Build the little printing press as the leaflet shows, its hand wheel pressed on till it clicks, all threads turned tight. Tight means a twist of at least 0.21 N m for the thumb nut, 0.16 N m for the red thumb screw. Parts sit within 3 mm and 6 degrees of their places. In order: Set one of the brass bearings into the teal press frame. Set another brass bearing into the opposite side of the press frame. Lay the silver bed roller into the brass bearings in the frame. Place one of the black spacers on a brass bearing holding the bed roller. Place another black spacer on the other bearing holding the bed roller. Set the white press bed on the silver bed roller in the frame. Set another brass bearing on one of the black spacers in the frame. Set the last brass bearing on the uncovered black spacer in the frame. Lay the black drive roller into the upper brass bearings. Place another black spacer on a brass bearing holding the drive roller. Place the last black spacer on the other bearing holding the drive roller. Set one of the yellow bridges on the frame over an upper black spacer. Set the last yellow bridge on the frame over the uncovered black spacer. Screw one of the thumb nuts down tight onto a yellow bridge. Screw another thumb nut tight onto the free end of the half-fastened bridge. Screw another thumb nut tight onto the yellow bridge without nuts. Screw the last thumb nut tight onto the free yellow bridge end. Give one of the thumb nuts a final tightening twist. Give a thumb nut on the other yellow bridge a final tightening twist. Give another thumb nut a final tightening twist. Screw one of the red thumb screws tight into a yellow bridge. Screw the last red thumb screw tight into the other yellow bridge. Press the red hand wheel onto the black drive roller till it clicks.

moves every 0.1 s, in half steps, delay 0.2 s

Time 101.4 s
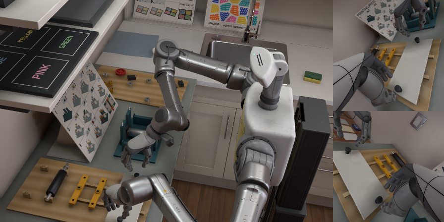C537 R496788537500600500403500476036t514525634i525577635m507577635r488577631e521718631 L484788482500600500563500422036t514475634i525423636m506424636r489423631e562745401

hold
hold
hold
R502508501e499502494 L502508501
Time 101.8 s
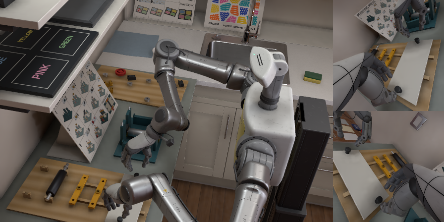C537 R496788537500600500403500476036t514525634i525577635m507577635r488577631e521718631 L484788483500600500563500422036t514475634i525423636m506424636r489423631e562745401

R502520501 L502520501
R502534501 L503536499
R503544502 L504546500
R503544502 L503544502
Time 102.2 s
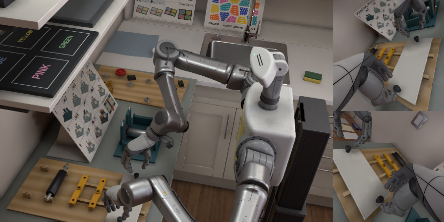C537 R496791537500600500403500476036t514525634i525577635m507577635r488577631e521719631 L484791483500600500563500422036t514475634i525423636m506424636r489423631e562746401

R503536502 L503536502
R503524502 L503524502
R503512499 L503514502
R503504499
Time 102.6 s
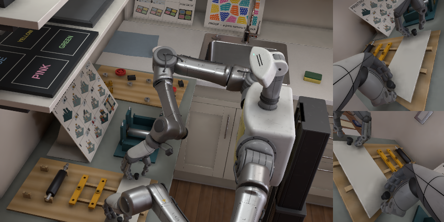C537 R496800537500600500403500476036t514525634i525577635m507577635r488577631e520726630 L484800483500600500563500422036t514475634i525423636m506424636r489423631e563752402

R503500502
hold
Rt501504500i500497500m500497500r500496500 Lt500497500i500504500m500504500r500504500
Rt501506500i500495500m500495500r500495500 Lt501495501i500506500m500506500r500505500
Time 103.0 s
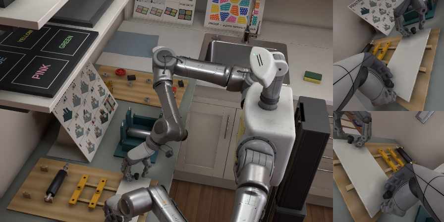C537 R496801536500600500403500476036t514525634i525577635m507577635r488577631e520728630 L484801483500600500563500422036t514475634i525423636m506424636r489423631e563754402

R502498501i500495500m500495500r500495500 Li500506500m500506500r500505500
Rt501504500i500495500m500495500r500495500 Lt501495500i500506500m500506500r500505500
Rt501504500i500495500m500495500r500495500 Lt501494500i500506500m500506500r500505500
Ri500495500m500495500r500495500 Lt501494500i500506500m500506500r500505500
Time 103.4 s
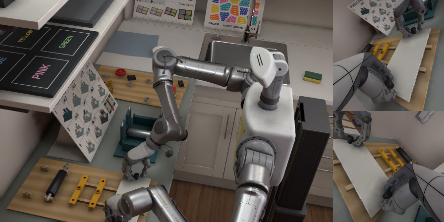C537 R496801537500600500403500476025t515530634i525572635m507572635r488571631e520728630 L484801483500600500563500422025t515471635i525430636m506430636r489428631e563754402

Rt501504500i500495500m500495500r500495500 Lt501495500i500506500m500506500r500505500
Rt501504500i500495500m500495500r500495500 Lt501494500i500507500m500506500r500505500
Rt501504500i500494500m500495500r500494500 Lt500498499i500502499m500501499r500506500
Rt500501500i500498500m500499500r500495500 Lt501493497i499504498m500501498r500507500
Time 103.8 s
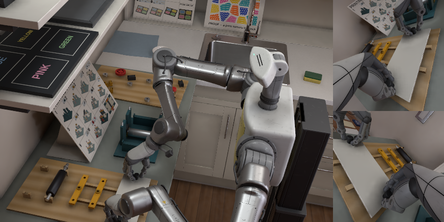C537 R496801537500600500403500476015t516535634i525566636m507565635r489565632e520728630 L484801483500600500563500422012t516465635i525436636m506437636r489435632e563754402

Rt500506498i499497498m500499499 Lt501487496i499506497m500503498
Rt501512496i499495497m500498498 Lt501485495i499508497m500504498
Rt501514495i499493497m500496498 Lt501487496
Rt501512496 Lt501487496i498508497m500505498r500501500
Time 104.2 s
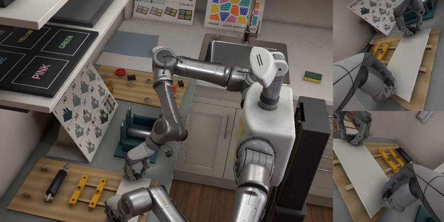C537 R496801537500600500403500476011t516536634i525564635m507564635r489559632e520728630 L484801483500600500563500422009t516462634i525438635m506438635r489442632e563754402

Rt501511497i499493498r500499500 Lt501487496
Rt500511497 Lt501487496
Rt500511497m499496499 Lt501487496m500504498
Rt500512497i499492498 Lt501487496
Rt500512496r500499500 Lt501487496
Rt500513496m500496498 Lt501487496
Rt500513496i498492497 Lt500487496
Rt500513496 L503496502t500487496
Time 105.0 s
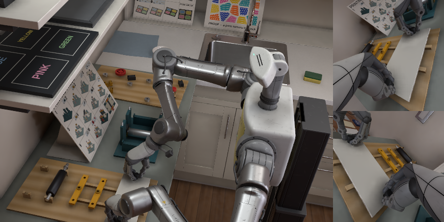C537 R496801537500600500403500476008t517538634i525562635m506563635r489558632e520728630 L484801483500600500563500422008t516462634i525438635m507438635r489443632e563754402

Rt500513496 Lt500487496
Rt500513495 Lt500487496
Rt500513496 Lt500487496
Rt500513496 Lt500487496
R503496502t500513496 L503494502t500487496
R503484502t500513496e501486498 L503482502t500487496
R502466501t500513496e502474497 L503466502t500487496
R502440501t500513496e506454499 L503440502t500487496
R503416502t499513496e510438506 L503414502t500487496
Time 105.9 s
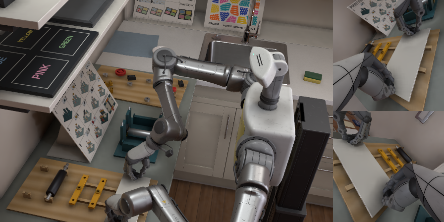C537 R496800537500600500403500476008t517538634i525562635m506562635r489557632e520727630 L484800483500600500563500422008t517462634i525438635m507438635r489443632e563753402

R504400500t499513496e514428504 L504398500t500487496
R504394500t499513496e517428503 L504394500t500487496
R503402502t499513496i499493498e519432500 L502404501t500487496
R502420501t499513496e517444499 L502420501t500487496
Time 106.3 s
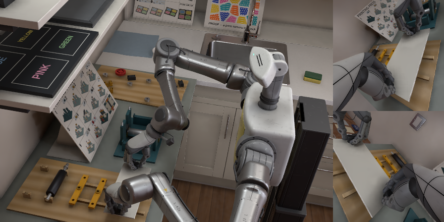C537 R496784537500600500403500476008t517538634i525562635m506562635r489557632e522715631 L484784483499600500563500422008t517462634i525438635m507438635r489443632e562742401

R502442501t499513496 L502444501t500487496
R502464501t499513496 L503466502t500487496
R502482501t499513495 L503482502t499487496
Rt499513496 Lt499487496
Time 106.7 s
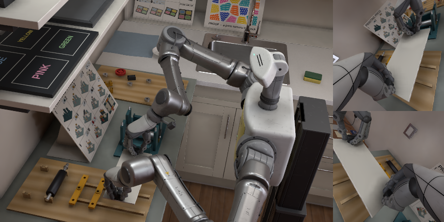C537 R496767537500600500403500476008t517538634i525562635m506562635r489557632e526703632 L484767483499600500563500422008t517462634i525438635m507438635r489443632e561733402

Rt499513496 Lt499487496
Rt499513496 Lt499487496
Rt498513496 Lt499487496
Rt498513496 Lt499487496 B500494500
Rt498513496 Lt499487496 B500483500
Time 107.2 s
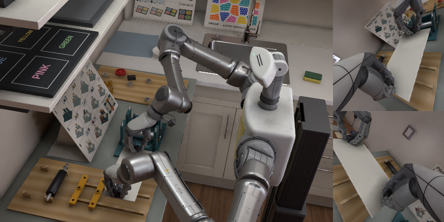C537 R496765537500600500403500476008t517538634i525562635m506562635r489557632e526701632 L484765483500600500563500422008t517462634i525438635m507438635r489443632e561732402

Rt498513496 Lt499487496 B500471501
Rt498513496 Lt499487496 B501461501
Rt498513496 L505494510498500499500t499487496 B501451501
Rt498513496 Lt499487496 B500443501
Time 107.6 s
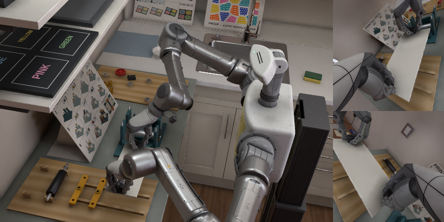C537 R497765544500600501403500476008t516538634i525562635m506562635r489557632e528701639 L486766490500600501563501422008t517462634i525438635m507438635r489443632e562732408

Rt498513496 Lt499487496 B500438501
Rt498513496 Lt499487496 B501435501
Rt498513496 Lt499487496 B501434501
Rt497513496 Lt499487496 B501435501
